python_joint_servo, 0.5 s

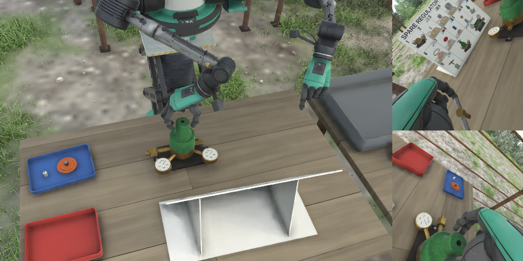R joints 127 10 -125 74 111 -107 154, 527 -126 159, -1 0 -100, -26 -97 0, 48, tips 15 15 124, 24 79 125, 6 79 125, -10 40 66, -21 39 60. L joints 72 78 -55 110 91 -64 -5, 505 288 142, -1 0 -100, -82 58 1, 42, tips 15 -8 124, 14 -86 125, 6 -45 63, -10 -43 56, -22 -42 51. Torso joints 228. Base. Camera 1217 -322 982, -61 21 -76, 29 96 4
right.servo_j([2.216, 0.180, -2.173, 1.299, 1.936, -1.874, 2.696])
right.gripper.move(0.048)
right.move_thumb(0.015, 0.015, 0.124)
right.move_index(0.024, 0.079, 0.125)
right.move_middle(0.006, 0.079, 0.125)
right.move_ring(-0.010, 0.040, 0.066)
right.move_little(-0.021, 0.039, 0.060)
left.servo_j([1.252, 1.353, -0.964, 1.924, 1.587, -1.111, -0.081])
left.gripper.move(0.042)
left.move_thumb(0.015, -0.008, 0.124)
left.move_index(0.014, -0.086, 0.125)
left.move_middle(0.006, -0.045, 0.063)
left.move_ring(-0.010, -0.043, 0.056)
left.move_little(-0.022, -0.042, 0.051)
torso.move(0.228)
base.move(0.000, 0.000, 0.000)

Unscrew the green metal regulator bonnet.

right.gripper.move(0.036)
right.move_thumb(0.015, 0.022, 0.124)
right.move_index(0.024, 0.072, 0.125)
right.move_middle(0.006, 0.072, 0.125)
left.gripper.move(0.028)
left.move_thumb(0.014, -0.020, 0.123)
left.move_index(0.016, -0.072, 0.124)
left.move_ring(-0.011, -0.044, 0.055)
left.move_little(-0.021, -0.041, 0.051)
